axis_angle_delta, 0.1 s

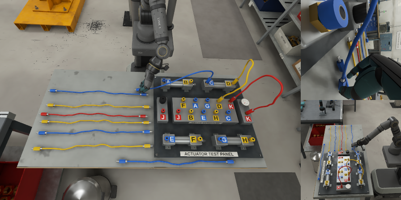R 526 -30 850, -6 -54 -84, 99 -10 0, 12, tips 13 22 104, 13 57 106, 6 36 62. Base. Camera 907 -13 1482, -44 5 -89, 0 100 5

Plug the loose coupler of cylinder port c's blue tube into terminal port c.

position: -0.1 -0.8 -1.3; rotation: 0.44 -0.07 -0.89 0.6; gripper: 1.2; thumb: 0.0 0.0 0.0; index: 0.0 -0.1 0.0; middle: 0.0 0.0 0.0
base: 0.0 0.0 0.0
